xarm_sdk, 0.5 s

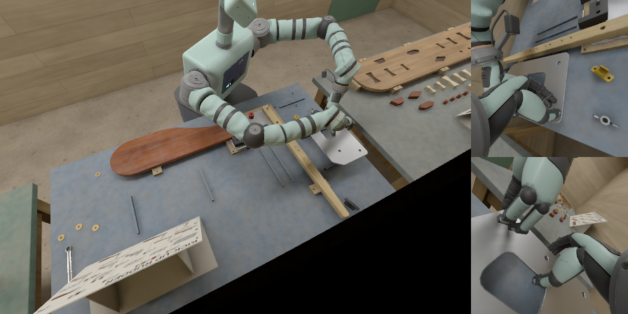R 632 71 74, 7 14 -99, 48 86 15, 55, tips 13 8 105, 18 75 105, 3 76 105. L 540 126 90, -9 24 -97, -31 92 26, 12, tips 13 -27 104, 18 -50 105, 3 -52 105. Base. Camera 628 -665 845, -32 41 -85, 81 59 -3
right.set_servo_cartesian([631.6, 71.5, 73.7, 171.1, -0.2, 150.7])
right.set_gripper_position(581)
right.move_thumb(12.6, 8.1, 104.6)
right.move_index(17.8, 75.5, 105.4)
right.move_middle(3.2, 76.2, 105.2)
left.set_servo_cartesian([539.9, 126.0, 89.6, 165.1, -0.3, -161.2])
left.set_gripper_position(125)
left.move_thumb(13.0, -26.5, 104.0)
left.move_index(17.9, -50.5, 105.3)
left.move_middle(3.3, -51.5, 105.3)
base.move(0.0, 0.0, 0.0)

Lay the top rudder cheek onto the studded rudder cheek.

right.set_servo_cartesian([631.6, 70.9, 83.6, 171.9, -0.2, 150.7])
right.set_gripper_position(419)
right.move_thumb(13.8, 34.2, 100.4)
right.move_index(17.4, 58.8, 104.5)
right.move_middle(3.2, 67.2, 104.2)
left.set_servo_cartesian([539.9, 126.6, 97.0, 165.0, -0.2, -161.2])
left.set_gripper_position(135)
left.move_thumb(13.1, -26.4, 104.1)
left.move_index(17.3, -52.4, 105.2)
left.move_middle(3.3, -52.1, 104.9)
